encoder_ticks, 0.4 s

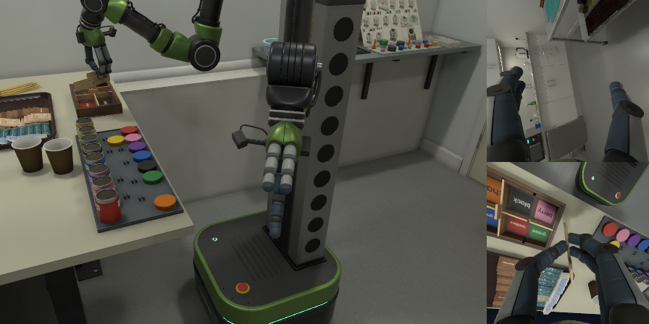R joints 7 5 121 -27 -105 -139, 466 -299 902, -8 11 -99, -50 86 14, 0, tips 0 -7 144, 12 7 146, -12 7 145. L joints 58 -9 134 0 -102 0, 323 599 952, 48 75 -46, -25 -38 -89, 126, tips 0 75 145, 12 -74 147, -12 -74 147. Torso joints 588. Base. Camera 573 1020 1306, -36 -79 -50, -91 41 3
2123,2108,3427,1744,855,467,0,0,-7,144,12,7,146,-12,7,145,2704,1946,3569,2051,891,2044,126,0,75,145,12,-74,147,-12,-74,147,588,0,0,2048

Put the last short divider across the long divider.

2221,2138,3364,1699,808,561,0,0,22,125,12,-18,131,-12,-18,131,2704,1946,3569,2050,891,2044,126,0,75,145,12,-74,147,-12,-74,147,588,0,0,2048
